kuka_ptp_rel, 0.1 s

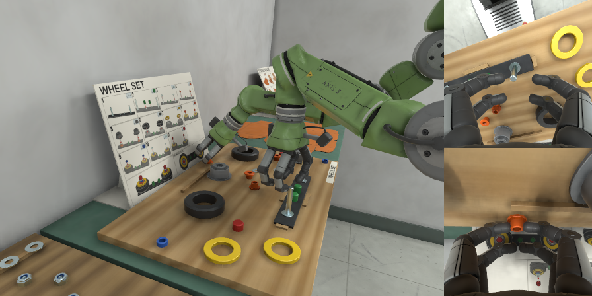R joints 4 -2 34 59 24 -65 -82, 651 -215 36, 60 5 -80, -7 100 1, 15, tips 18 -16 130, 18 14 130, -18 9 127, -18 -9 127. L joints -37 -32 66 73 55 -140 -19, 342 -3 95, -4 1 -100, 35 94 0, 39, tips 18 28 131, 18 -27 131, -18 -26 130, -18 26 130. Torso joints 747. Base. Camera 246 611 387, 36 -87 -33, -92 -39 4

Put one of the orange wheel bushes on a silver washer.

R: PTP_REL {A1 -0.04, A2 -1.59, A3 1.28, A4 1.55, A5 0.36, A6 -1.48, A7 0.67}
R: GRIP(0.0)
R: SET_index({index_x 0.0, index_y -0.4, index_z 1.0})
R: SET_middle({middle_x 0.0, middle_y 1.0, middle_z 0.8})
R: SET_ring({ring_x 0.0, ring_y -1.0, ring_z 0.8})
L: PTP_REL {A1 1.19, A2 3.68, A3 -1.24, A4 -2.40, A5 -0.62, A6 0.49, A7 -1.63}
